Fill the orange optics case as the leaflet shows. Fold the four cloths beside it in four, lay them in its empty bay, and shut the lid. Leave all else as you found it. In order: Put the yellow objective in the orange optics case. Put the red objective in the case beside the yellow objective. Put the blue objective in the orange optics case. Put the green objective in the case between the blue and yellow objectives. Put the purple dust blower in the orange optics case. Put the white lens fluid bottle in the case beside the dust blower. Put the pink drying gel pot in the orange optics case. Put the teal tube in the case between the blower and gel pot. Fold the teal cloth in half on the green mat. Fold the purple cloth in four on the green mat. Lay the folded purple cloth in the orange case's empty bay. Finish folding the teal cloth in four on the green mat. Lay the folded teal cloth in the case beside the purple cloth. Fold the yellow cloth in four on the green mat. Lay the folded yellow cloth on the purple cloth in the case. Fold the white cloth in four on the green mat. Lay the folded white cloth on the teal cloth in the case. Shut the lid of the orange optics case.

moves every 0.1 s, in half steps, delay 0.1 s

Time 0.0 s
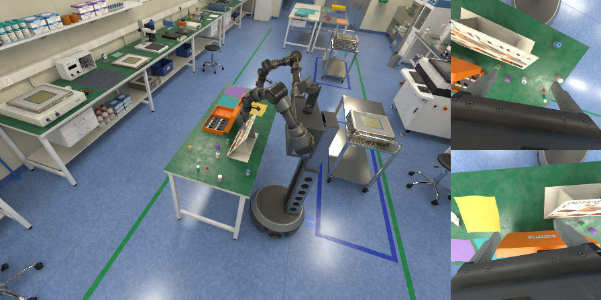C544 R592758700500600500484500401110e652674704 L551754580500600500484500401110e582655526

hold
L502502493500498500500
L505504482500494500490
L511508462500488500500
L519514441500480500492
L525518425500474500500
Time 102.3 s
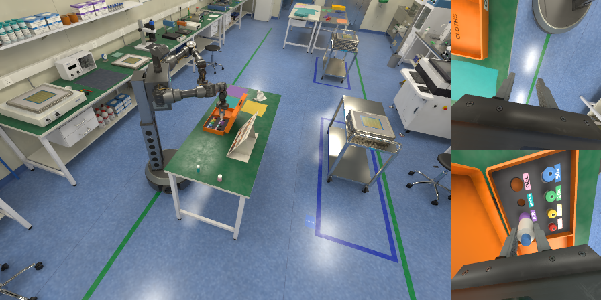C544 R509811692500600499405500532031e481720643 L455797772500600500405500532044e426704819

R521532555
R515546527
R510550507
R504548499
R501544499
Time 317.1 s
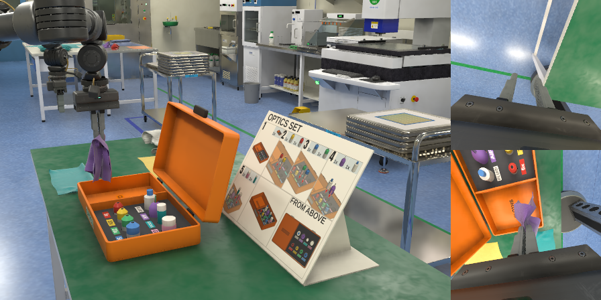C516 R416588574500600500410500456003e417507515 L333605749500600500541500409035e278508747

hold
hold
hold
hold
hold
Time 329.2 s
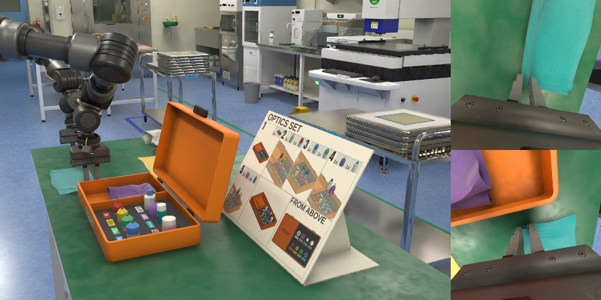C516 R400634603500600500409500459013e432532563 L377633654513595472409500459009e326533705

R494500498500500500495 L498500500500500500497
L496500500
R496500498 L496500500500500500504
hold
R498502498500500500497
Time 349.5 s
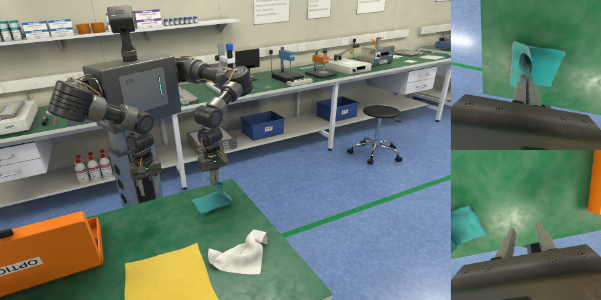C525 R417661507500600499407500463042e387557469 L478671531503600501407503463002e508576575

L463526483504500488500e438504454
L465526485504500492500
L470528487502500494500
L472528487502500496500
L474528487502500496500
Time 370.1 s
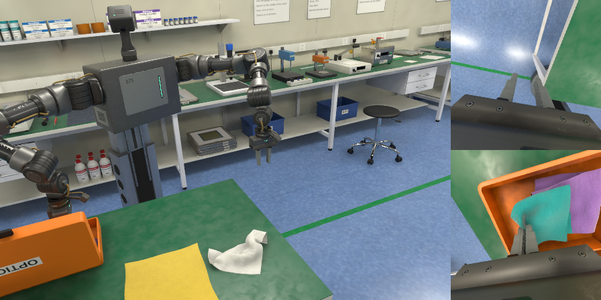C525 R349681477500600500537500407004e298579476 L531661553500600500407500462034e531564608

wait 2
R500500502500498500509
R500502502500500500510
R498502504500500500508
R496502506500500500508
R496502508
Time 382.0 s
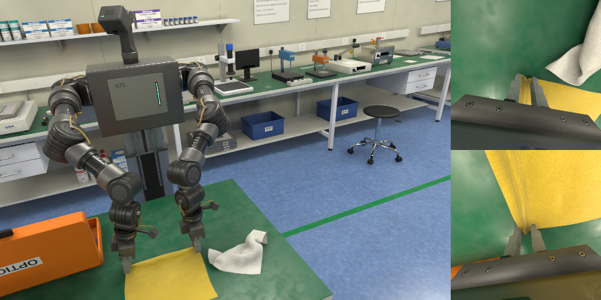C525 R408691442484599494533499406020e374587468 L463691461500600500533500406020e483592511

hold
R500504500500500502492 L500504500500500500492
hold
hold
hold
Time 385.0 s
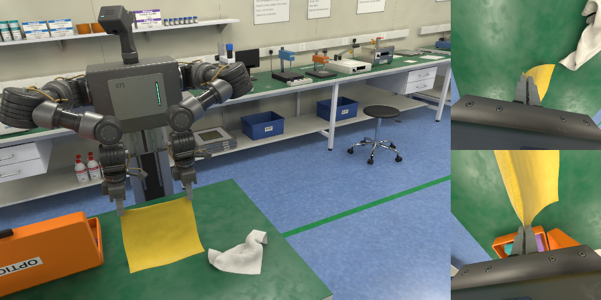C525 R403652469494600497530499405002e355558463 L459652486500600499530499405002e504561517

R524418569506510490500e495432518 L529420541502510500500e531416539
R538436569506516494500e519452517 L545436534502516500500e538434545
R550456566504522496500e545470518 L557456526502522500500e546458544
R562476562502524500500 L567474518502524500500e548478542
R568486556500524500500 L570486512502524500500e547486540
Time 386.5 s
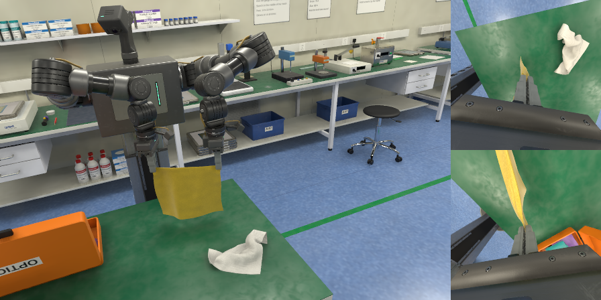C525 R427633499500600501498501400002e376541474 L486633498500600500498500400002e525541538

hold
L500500500
hold
hold
hold
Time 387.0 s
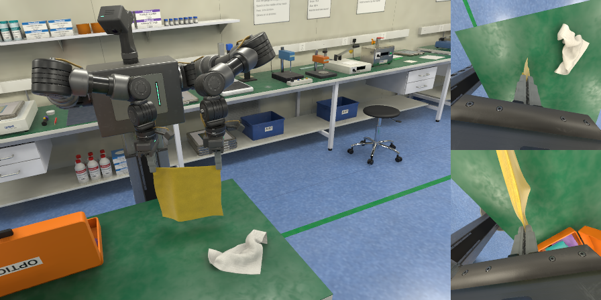C525 R427633499500600501498501400002e376541474 L486633498500600500498500400002e525541538

hold
hold
hold
hold
B497500508
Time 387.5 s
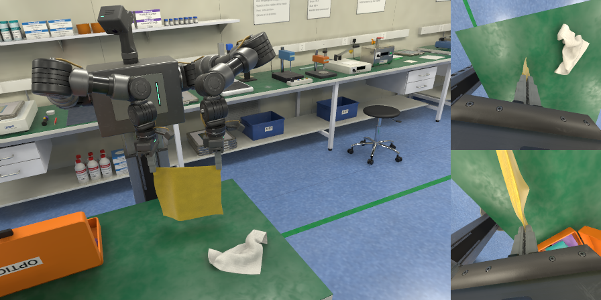C525 R427633499500600500498500400002e376541474 L486633498500600500498500400002e525541538

B493500522
L502498504 B487500539
R504498506 B482499553
R504498508 L504498508 B479499565
B477498571
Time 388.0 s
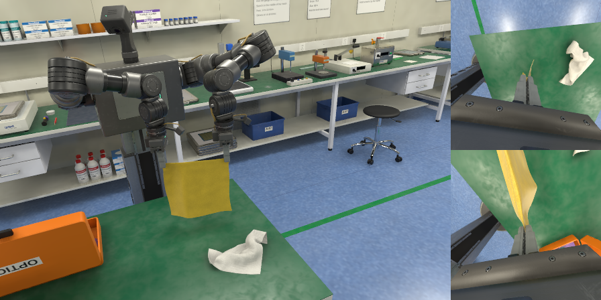C525 R436633509500600501510501400002e386541477 L495633515501600500510500400002e528541556

R500498502498500500500 B476498571
L498498500 B477498568
R496500498 B479499561
B483499549
B488499535
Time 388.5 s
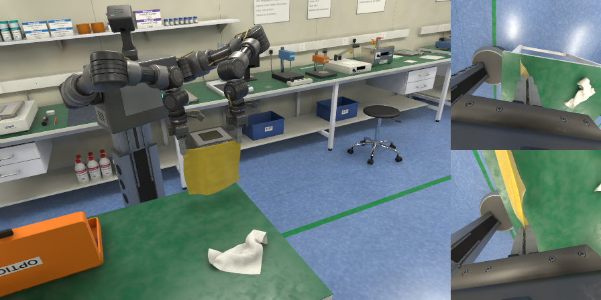C525 R450633531500600500532500405002e410541490 L505633550500600500532500405002e529541602

L500502494 B494500518
R500502492
R498502492 L500502492
hold
hold
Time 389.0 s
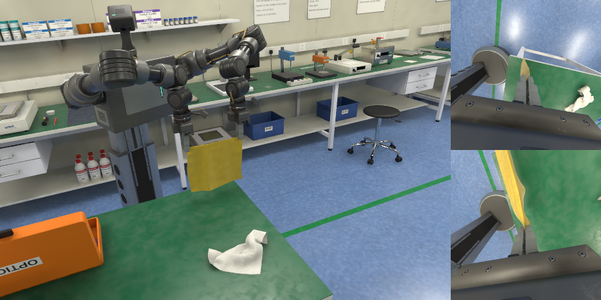C525 R453633537500600500538500408002e416541494 L507633559500600500538500407002e527541613

hold
hold
hold
hold
hold
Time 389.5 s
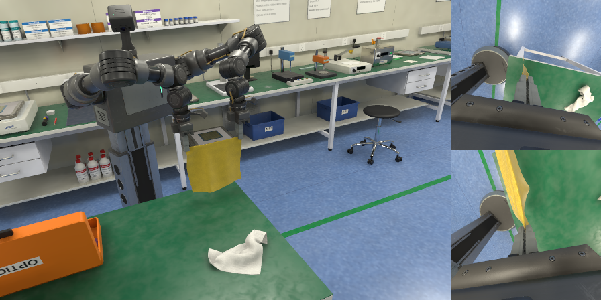C525 R452633538500600500538500408002e416541494 L507633560500600500538500407002e527541613

hold
hold
hold
hold
hold
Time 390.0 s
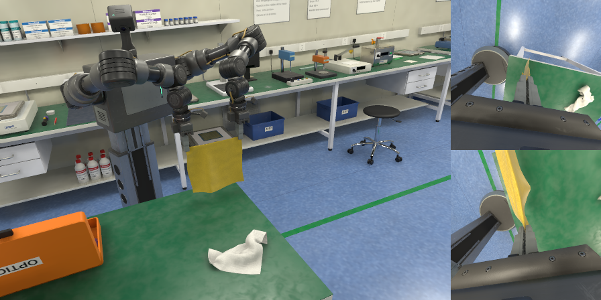C525 R452633537500600500538500408002e416541494 L507633560500600500538500407002e527541613

hold
hold
hold
hold
hold
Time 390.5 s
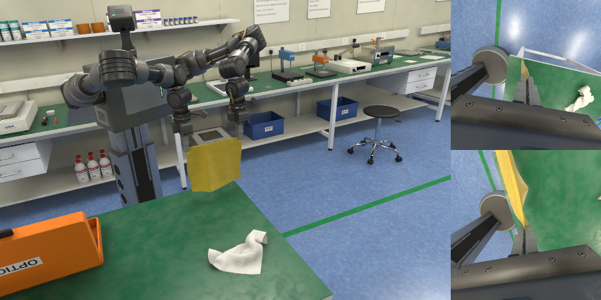C525 R452633537500600500538500408002e416541494 L507633560500600500538500407002e527541613

hold
hold
hold
hold
hold
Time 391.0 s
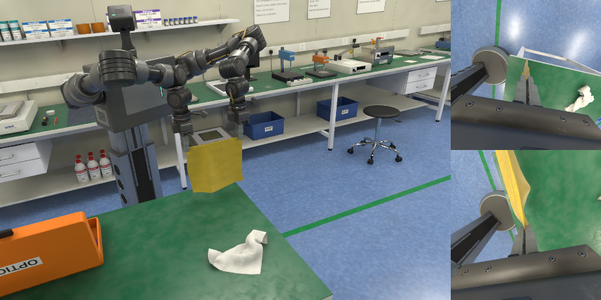C525 R452633537500600500538500408002e416541494 L507633560500600500538500407002e527541613

hold
hold
hold
hold
hold
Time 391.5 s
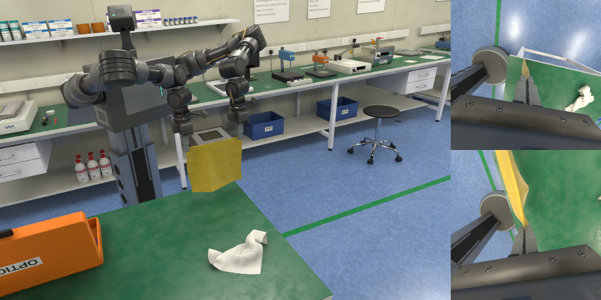C525 R452633537500600500538500408002e416541494 L507633560500600500538500407002e527541613

hold
hold
hold
hold
hold
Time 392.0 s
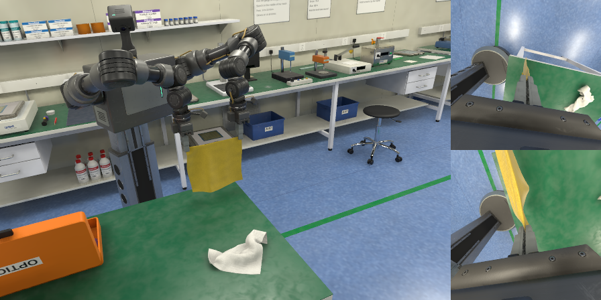C525 R452633537500600500538500408002e416541494 L507633560500600500538500407002e527541613

hold
hold
hold
R500504500 L500504500
R500512500 L500512500
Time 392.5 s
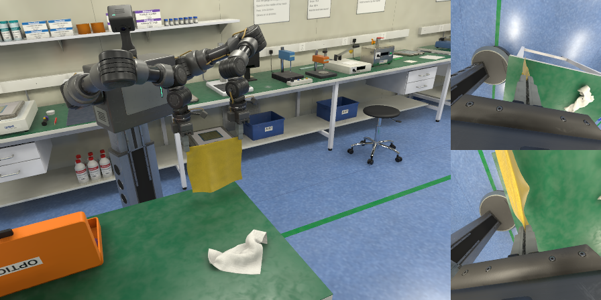C525 R452633537500600500538500408002e416541494 L507633560500600500538500407002e527541613

R502522498 L500524498
R504530494 L502530494
R507530484 L507528482
R511524472 L511524472
R513516464 L515516463
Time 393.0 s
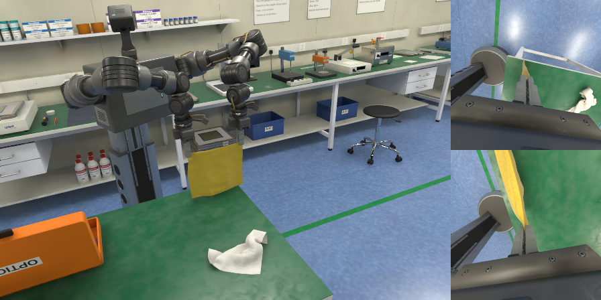C525 R454640535500600500538500408002e417546493 L508640557500600500538500407002e527545610

R515514461 L515512461
R515514461 L515514461
R513518464 L515518463
R513522468 L515522467
R513526468 L513526470
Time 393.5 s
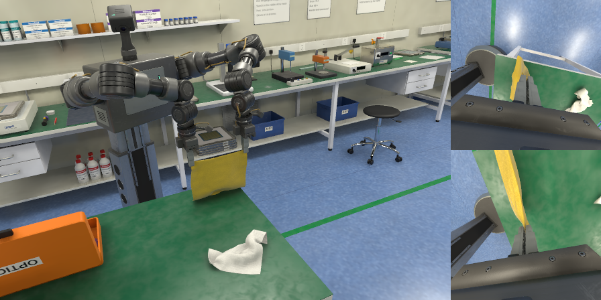C525 R458644525500600500538500408002e415549489 L512644547500600500538500407002e525549602

R513528468 L513528470
R511530470 L511530470
R511532474 L511532472
R511534474 L511534474
R509534476 L511532476
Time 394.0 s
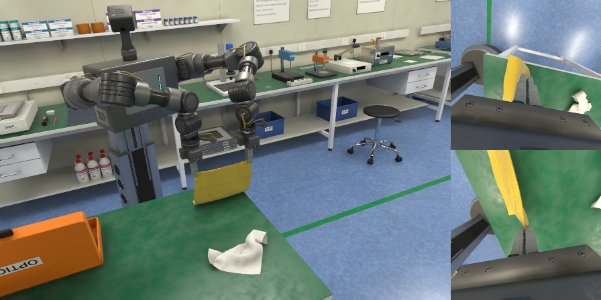C525 R461652517500600500538500408002e415555487 L515652539500600500538500407002e522556595

R509534476 L509534476e487524474
R509532476 L509534476e487522476
R509534476 L509536476e485526475
R509536476 L509536476e487528478
R509536478 L509536478e487530478
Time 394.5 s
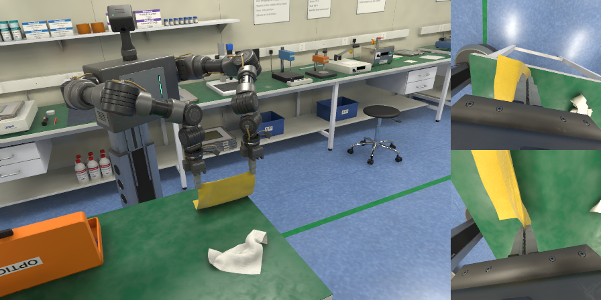C525 R464662511500600500538500408002e415562486 L518662533500600500538500407002e518563588

R509534480 L509532480e485530479
R507530482 L507530482e487524480
R504522486 L506522486
R502512492 L502514492
R500506498
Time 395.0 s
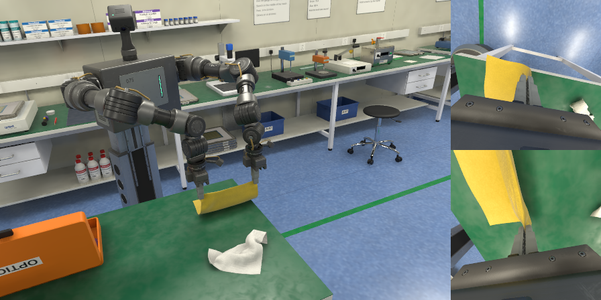C525 R466669506500600500538500408002e416568486 L520669528500600500538500407002e515570582

L500500500
hold
hold
L500500500
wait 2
R498502502 L498502504
R496504506 L496504506
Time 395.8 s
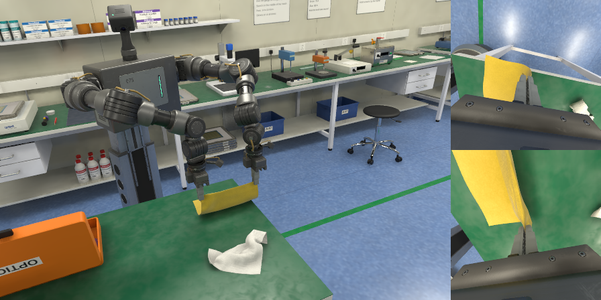C525 R466670506500600500538500408002e416569486 L520670528501600500538500407002e514570582

R494510512 L492510510
R491514516 L491514516
R489518520 L489518520
R487518522 L487518522500500502500
R487518522 L487520522
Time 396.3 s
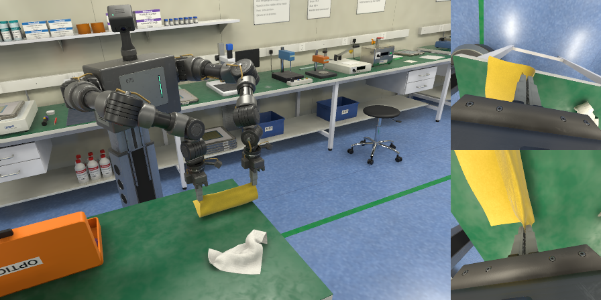C525 R464673509500600500538500408002e417571486 L518673531501600500538500407002e516572584

R487518520 L487518522
R487518522 L487518520
R487520522 L487518522
R489520524 L487518524
R491518524 L489518524
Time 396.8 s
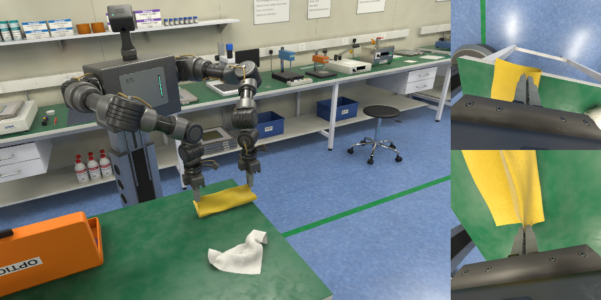C525 R460678515500600500538500408002e417575487 L514678537500600500538500407002e519574588

R491516526 L491518524
R489516524 L491518524
R489518524e506510508 L489518524
R491520520e508510510 L491518520
R496522510 L496522510
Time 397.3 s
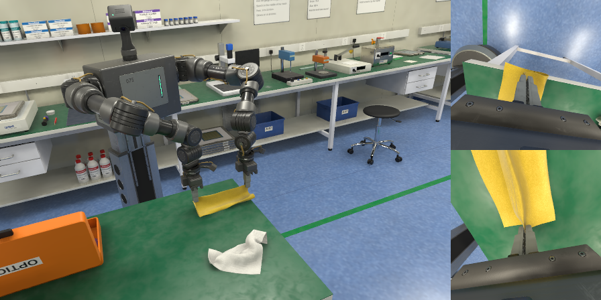C525 R458683521500600500538500408002e419579489 L511683543500600500538500407002e522577592

R500526498 L502526498
R504528492 L504528492
R504524490 L502526492
R502518494 L502518494
R500512498 L500512498
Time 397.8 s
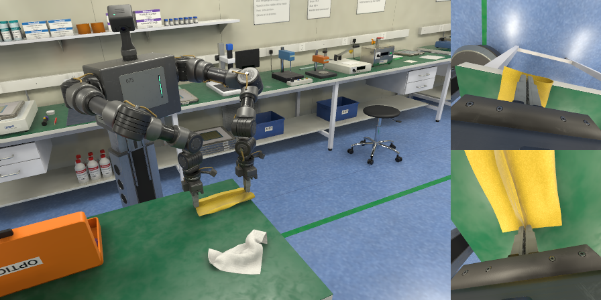C525 R458689521500600500538500408002e420583490 L512689543500600500538500407002e521582591

hold
hold
hold
R498502502500500500510 L498504504500500500510e500496498
R496502506500500500516 L496504508500500500516
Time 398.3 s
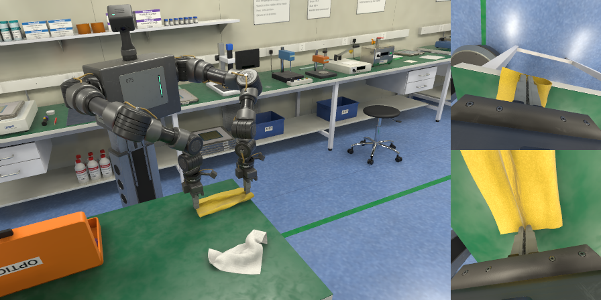C525 R458691521500600500538500408002e420584490 L512691543500600500538500407002e521583591

R496502508 L496504510
R496502510500500500520 L496504510500500500523
R496502508 L496504510
R496502508500500502508 L496504510500500500522
R496502510 L496502510
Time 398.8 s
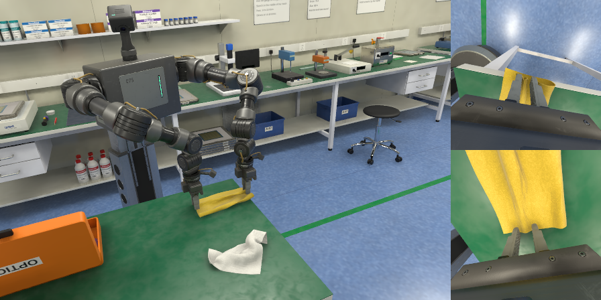C525 R457691523501600500538499408025e420585491 L511691545500600500538500407025e521582592

R496502510500500500507 L496502510500500500508
R496502510 L496502510
R496502508500500500506 L496502508502500500505
R496502508 L496502508
R496502508 L496502506500500500500
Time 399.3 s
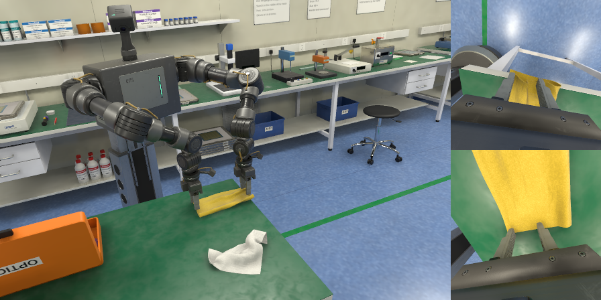C525 R456691525500600499538499408046e420585491 L510691547500600500538500407045e522582593

L498502506
hold
hold
hold
R500496502 L500496500
R500490502 L500488502
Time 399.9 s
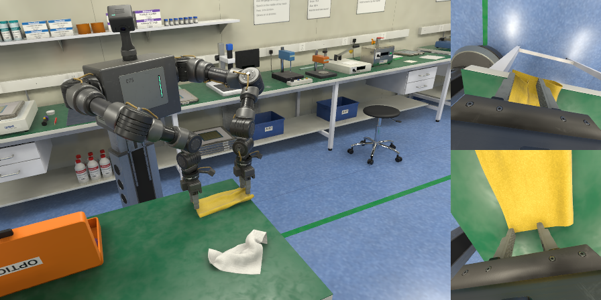C525 R456691526500600499538499407046e421585491 L510691548500600500538500407045e523582594

R500478500 L500476500
R500466500 L500468500
R496462498500504500500 L502466500498504502500
R492464496502508500500 L506468502496508504500
R488470492500516500500 L512476500492516508500
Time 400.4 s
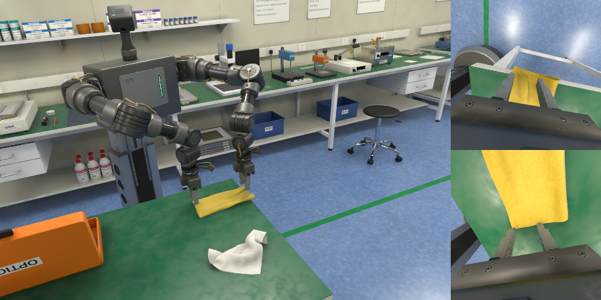C525 R455685526500600500537499407046e420581490 L510685548500600499537499407045e524578595

R484476491500524502500 L512488500488522512500
R480480491500528502500 L514492502487526514500
R480480489500528500500 L516492501487526514503
R478482489500526500500 L516492501485526515500
R478482489500526500500 L514494500485526515500e515496529
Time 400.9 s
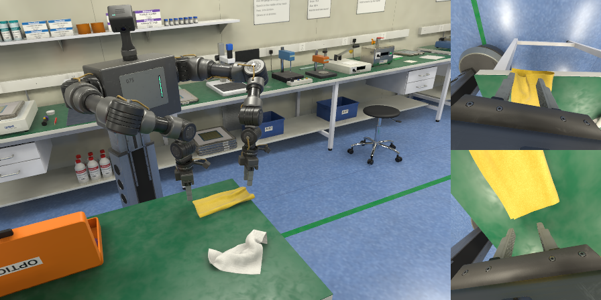C525 R451678523500600500517500401046e416577485 L513681548488599490518493402045e529576604

R478482489500528500500 L514494502485528515500
R480480489500528500500 L516492501487528514500
R480480489500528500500 L514494504487526514500
R478482489500528500500 L514494504487526514500
R478482489500526500500e482484487 L512494502485526515500
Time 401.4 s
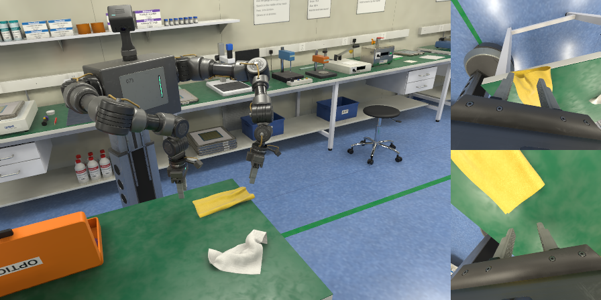C525 R445673520500600500491500400046e410574481 L517679548471594483495480402048e532576611

R478482489500526500497 L510496500485526515500
R478484489500528502497 L510498502487526514500
R478486487500528502500 L508500502486526512500
R480486487500528500500 L506502500484526511500e498526502
R480488487500530500500 L506502498480526509500
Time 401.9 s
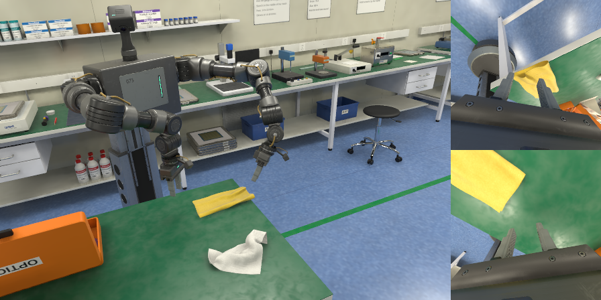C525 R440668517500600500467500406043e405571477 L520678549455587480475466409048e533578613

R480490489500530500500 L506504498478524507500
R478490489500530500500 L504506498478524503500
R480490489500530500500 L502506498476522503500
R480490489500530500500 L502508496476522503500
R480492489500532500500 L502512498476524503500
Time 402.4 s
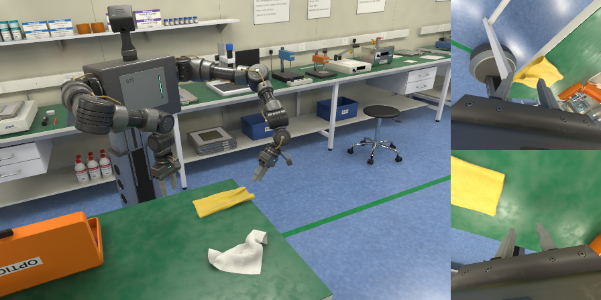C525 R434665514500600500442500419043e399569473 L521679548445580475458448426048e533584614

R480492489500532500500 L498510496476524503500
R478492487500530500500 L498512496476522503500
R478492487500530500500 L498512494476524503500
R480494489502530500500e480492493 L496512496478524503500
R480494489502532502500 L496512496478522503500
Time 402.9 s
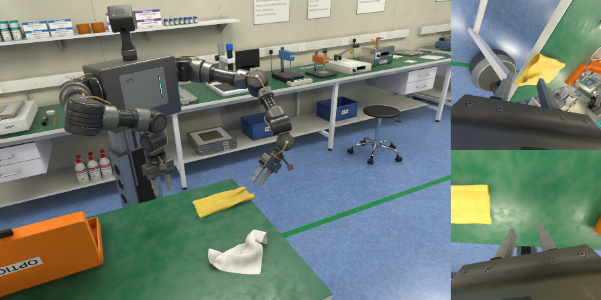C525 R428663511501600500421500439043e392569469 L521682547437572471446433450048e531589612

R480494489500530502500 L498510496478520503500
R482494491500526500500 L498510498480520503500
R488496492500518500500 L498508498486514502500
R492496494500512500500 L498506498490508502500
R496498498
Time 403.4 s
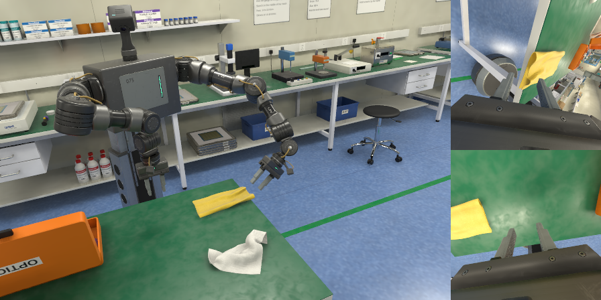C525 R424662508500600500408500460043e387567467 L521685546430565471441424473048e528596609

L500500500498502500500
hold
hold
L498504498
L494510496
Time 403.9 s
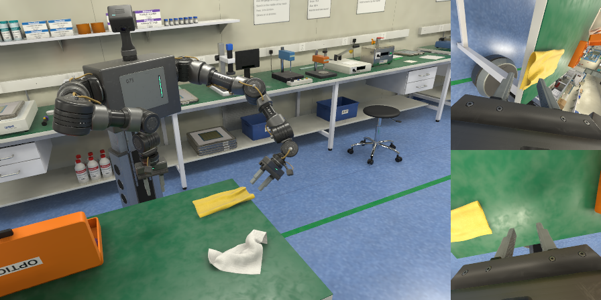C525 R423661508500600500407500462043e386567467 L520685546429564471440423476048e528597609

L488520494
L482528493
L476526489
L472518487
L472508487
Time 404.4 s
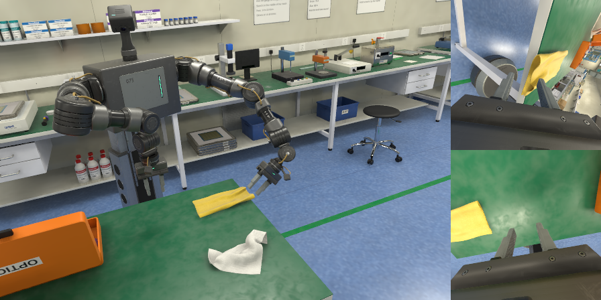C525 R423661508500600500407500462043e386567467 L517691544429564471441423476048e526601607

L472504489
L474500491
L476498491
L482498493
L490500496
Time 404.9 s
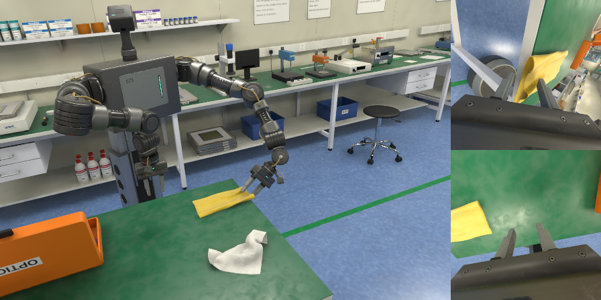C525 R423661508500600500407500462043e386567467 L509692541429564471440423476048e526601606

L494500498
hold
hold
hold
L502494502500500500495
L504490502500500500486
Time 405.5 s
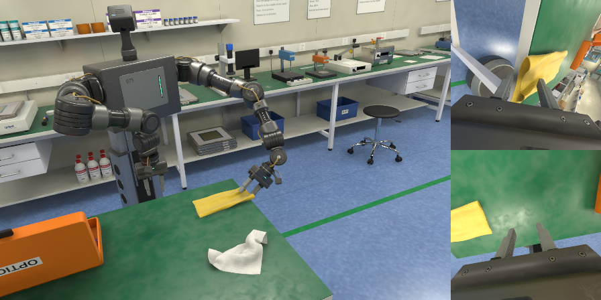C525 R423661508500600500407500462043e386567467 L508692541429564471440423476048e525601606

L506488502
L504488502500500500484
L504488502
L504490502
hold
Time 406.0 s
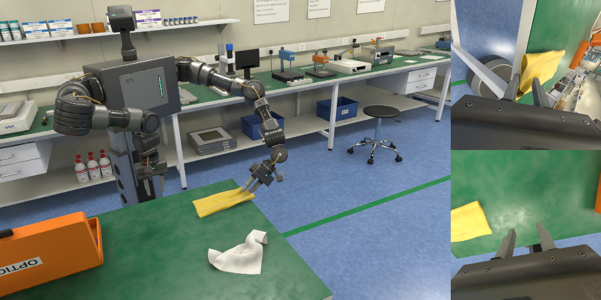C525 R423661508500600500407500462043e386567467 L509689541429564471440423476027e527599607

hold
L500500500500500500492
hold
L500498500500500500492
L502500502
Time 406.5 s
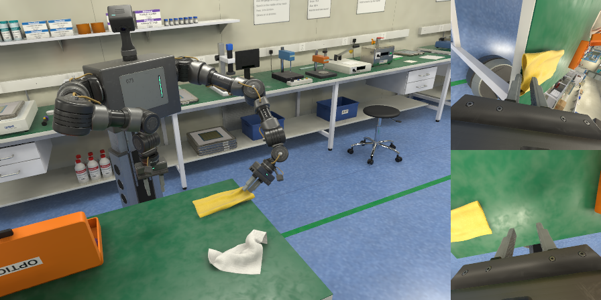C525 R423661508500600500407500462043e386567467 L509688541429564471440423476019e527598607

L502502502500500500496
L502504502
L502504500
L500502500
hold
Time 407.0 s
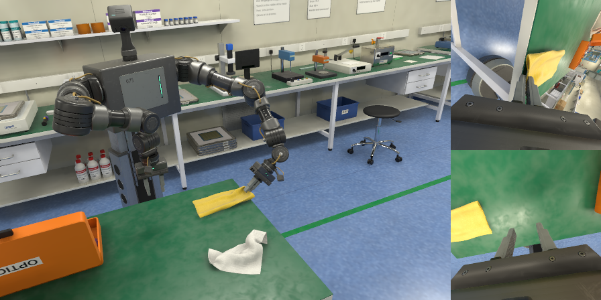C525 R423661508500600500407500462043e386567467 L510689541429564471440423476004e527599607

L500500500500500500495
hold
hold
hold
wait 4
R498500498 L496496500502500496500
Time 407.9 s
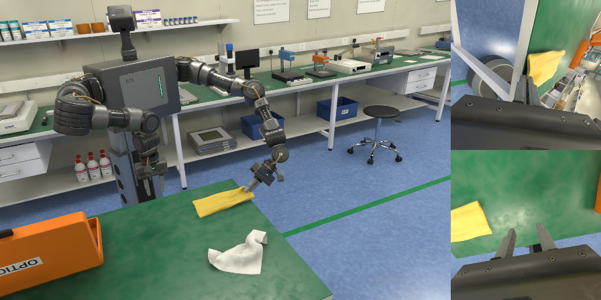C525 R423661508500600500407500462043e386567467 L510689541429564471441423476002e527599607

R494500498 L492490496504500492500
R488500496 L486482492507500484500
R484500495 L478474493511500476500e512448496
R482500493 L472466489511500472500
R480500493 L470464489513500468500
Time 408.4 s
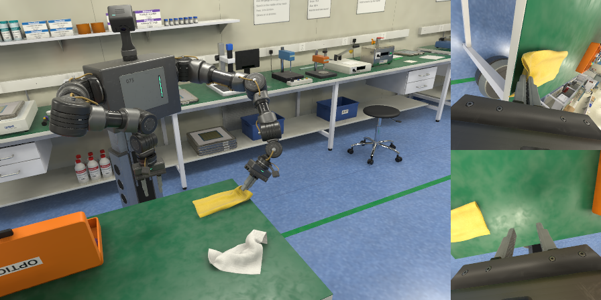C525 R421662507500600500407500462043e384567466 L506685540439575475431434471002e528591607

R480498493 L466466487513500468500e497446478
R482500493 L463466485515502467500e487452466
R488500494 L461464483515502467500
R492500496 L461462481515500467500
L461464483513500468500
